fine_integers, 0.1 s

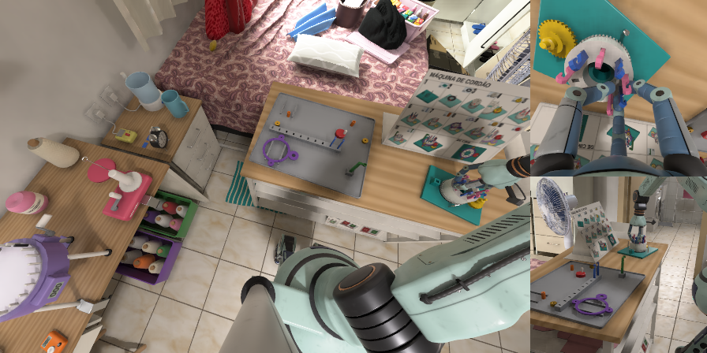R 425 -422 83, 4 4 -100, 21 98 5, 15, tips 0 -14 146, 14 8 146, -13 8 147. Base. Camera 26 225 704, 35 10 -93, 26 -96 0
42523,-42184,8269,3333,30879,662,1470,0,-1427,14615,1378,837,14630,-1344,804,14654,0,0,0

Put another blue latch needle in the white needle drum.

42519,-42183,8272,3334,30880,663,1458,0,-1484,14616,1336,795,14626,-1324,760,14652,1,5,0
